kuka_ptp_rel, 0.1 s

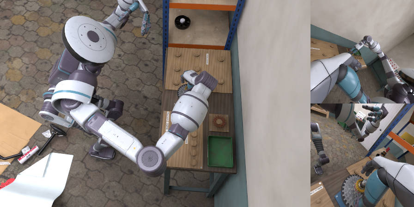R joints 131 35 -85 102 124 -73 -52, 637 31 957, 0 0 -100, -46 89 0, 88, tips 21 7 153, 33 114 155, 9 116 154. L joints 35 54 59 141 141 -88 73, 295 268 1151, -40 -86 -32, -92 35 19, 119, tips 21 14 152, 30 -130 154, 6 -130 154. Torso joints 276. Base. Camera 604 -826 2341, -9 47 -88, 99 14 -2

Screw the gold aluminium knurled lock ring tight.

R: PTP_REL {A1 0.07, A2 -0.30, A3 0.07, A4 -0.48, A5 0.76, A6 -1.14, A7 -1.96}
R: GRIP(69.2)
R: SET_thumb({thumb_x 0.0, thumb_y 3.8, thumb_z 0.0})
R: SET_index({index_x 0.0, index_y -3.1, index_z 0.3})
R: SET_middle({middle_x 0.0, middle_y -3.4, middle_z 0.0})
L: PTP_REL {A1 0.13, A2 0.19, A3 0.15, A4 0.14, A5 0.16, A6 0.16, A7 0.22}
